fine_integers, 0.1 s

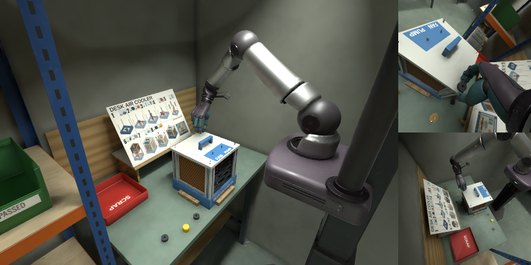R 572 -92 256, 1 0 -100, -7 100 0, 35, tips 15 22 124, 23 72 125, 6 72 125, -10 40 66, -21 39 60. Base. Camera -22 684 735, 55 -70 -46, -78 -62 1
57245,-9160,25570,-1159,31336,-27,3502,1501,2170,12406,2346,7162,12522,622,7181,12507,-975,3993,6615,-2138,3913,6001,0,0,0

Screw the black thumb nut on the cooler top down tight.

57098,-9205,25492,-11335,29332,63,3499,1515,2155,12406,2343,7168,12520,621,7188,12503,-1055,4000,6572,-2103,3915,6030,-1,4,0
